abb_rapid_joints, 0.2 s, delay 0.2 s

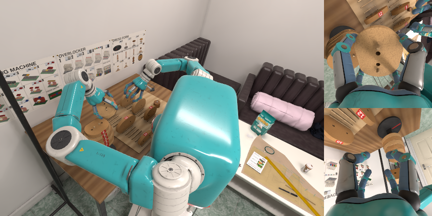R joints 20 76 -20 137 75 -59 -20, 381 -249 303, 42 49 -77, 6 83 56, 51, tips 0 -32 123, 32 0 123, 0 33 123, -33 0 123. L joints 82 13 -55 66 -81 88 -24, 436 -87 332, -29 -39 -88, 4 -92 39, 106, tips 0 61 123, 60 0 124, 0 -59 124, -59 0 123. Torso joints 528. Base. Camera 58 477 917, 13 -75 -65, -95 -28 13
T_ROB_R: MoveAbsJ [20.0,76.0,-20.1,137.4,74.8,-58.9,-20.5], vmax, fine, tool0;
T_ROB_R: g_MoveTo 51.4;
T_ROB_R: Set_thumb [0.0,-32.2,123.3];
T_ROB_R: Set_index [32.3,0.0,122.7];
T_ROB_R: Set_middle [0.0,32.6,123.0];
T_ROB_R: Set_ring [-32.5,0.0,123.0];
T_ROB_L: MoveAbsJ [81.6,12.7,-55.4,66.1,-81.2,87.7,-24.1], vmax, fine, tool0;
T_ROB_L: g_MoveTo 106.0;
T_ROB_L: Set_thumb [0.0,60.8,123.3];
T_ROB_L: Set_index [59.7,0.0,123.8];
T_ROB_L: Set_middle [0.0,-58.6,123.6];
T_ROB_L: Set_ring [-59.1,0.0,123.4];
Set_torso [527.7];
Set_base [0.0,0.0,0.0];

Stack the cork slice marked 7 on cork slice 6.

T_ROB_R: MoveAbsJ [13.0,79.6,-19.2,137.1,72.1,-63.4,-9.6], vmax, fine, tool0;
T_ROB_R: g_MoveTo 51.3;
T_ROB_R: Set_thumb [0.0,-32.2,123.4];
T_ROB_R: Set_index [32.4,0.0,122.6];
T_ROB_R: Set_middle [0.0,32.4,123.0];
T_ROB_L: MoveAbsJ [84.4,12.1,-57.8,63.8,-82.9,92.4,-39.7], vmax, fine, tool0;
T_ROB_L: g_MoveTo 91.2;
T_ROB_L: Set_thumb [0.0,17.0,116.5];
T_ROB_L: Set_index [-0.3,3.0,107.7];
T_ROB_L: Set_middle [-3.0,1.4,106.6];
T_ROB_L: Set_ring [2.9,2.0,104.4];
